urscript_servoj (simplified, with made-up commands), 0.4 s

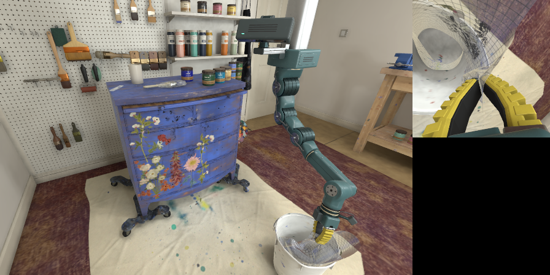R joints -76 17 41 21 -14 -67 -63, 231 480 380, 27 13 -95, 56 78 27, 0. Torso joints 9. Base. Camera 880 661 1119, -45 -76 -47, -86 51 1
servoj([-1.3343, 0.2919, 0.7077, 0.3639, -0.2507, -1.1763, -1.0935])
rq_move(254)
set_torso([0.009])
set_base([0.000, 0.000, 0.0000])

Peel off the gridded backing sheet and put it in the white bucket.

servoj([-1.3262, 0.2738, 0.6239, 0.3662, -0.2609, -1.0285, -1.0518])
rq_move(251)
